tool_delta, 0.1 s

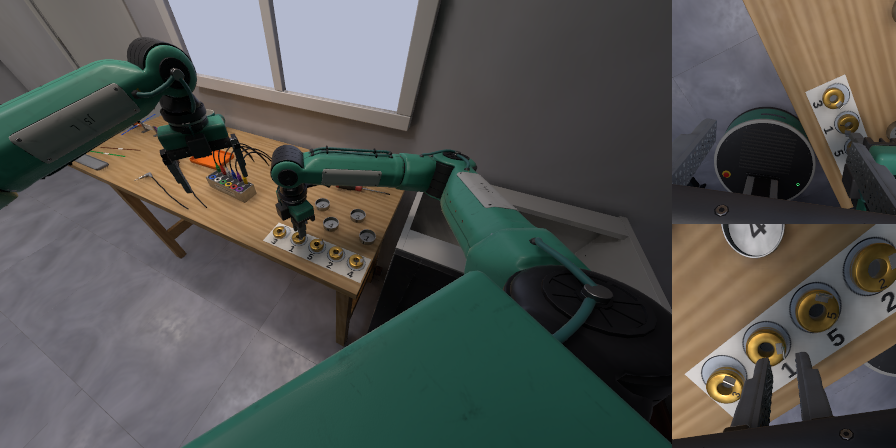R -102 491 412, 0 100 -1, 59 -1 -81, 20. L -267 312 412, 0 100 0, 88 0 48, 110. Camera 553, 0 75 66, 100 0 0

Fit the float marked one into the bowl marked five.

R499500515501500503500 L500500500500500500500
